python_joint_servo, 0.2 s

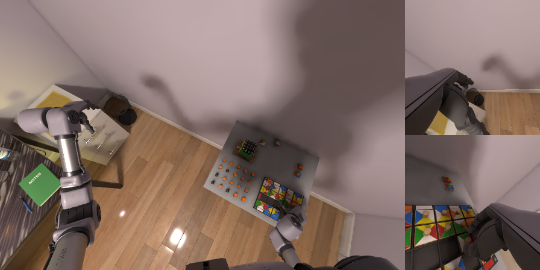R joints -48 13 95 -38 -53 118, 82 -443 41, 3 -1 -100, 12 -99 2, 23, tips 15 26 124, 22 65 126, 5 65 126, -11 41 59, -27 38 54. L joints 25 25 93 25 -81 1, 593 425 338, 0 0 -100, -100 0 0, 96, tips 15 12 123, 26 -105 124, 5 -106 125, -16 -106 122, -40 -102 103. Torso joints 719. Base. Camera 215 -8 946, 36 -5 -93, -14 -99 0
right.servo_j([-0.835, 0.219, 1.650, -0.665, -0.930, 2.067])
right.gripper.move(0.023)
right.move_thumb(0.015, 0.026, 0.124)
right.move_index(0.022, 0.065, 0.126)
right.move_middle(0.005, 0.065, 0.126)
right.move_ring(-0.011, 0.041, 0.059)
right.move_little(-0.027, 0.038, 0.054)
left.servo_j([0.443, 0.441, 1.615, 0.437, -1.407, 0.019])
left.gripper.move(0.096)
left.move_thumb(0.015, 0.012, 0.123)
left.move_index(0.026, -0.105, 0.124)
left.move_middle(0.005, -0.106, 0.125)
left.move_ring(-0.016, -0.106, 0.122)
left.move_little(-0.040, -0.102, 0.103)
torso.move(0.719)
base.move(0.000, 0.000, 0.000)

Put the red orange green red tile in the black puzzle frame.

right.servo_j([-0.836, 0.295, 1.707, -0.590, -0.945, 1.999])
right.gripper.move(0.025)
right.move_thumb(0.015, 0.027, 0.124)
right.move_index(0.022, 0.066, 0.126)
right.move_middle(0.005, 0.066, 0.126)
right.move_ring(-0.012, 0.040, 0.064)
right.move_little(-0.027, 0.038, 0.059)
left.servo_j([0.444, 0.440, 1.614, 0.436, -1.407, 0.019])
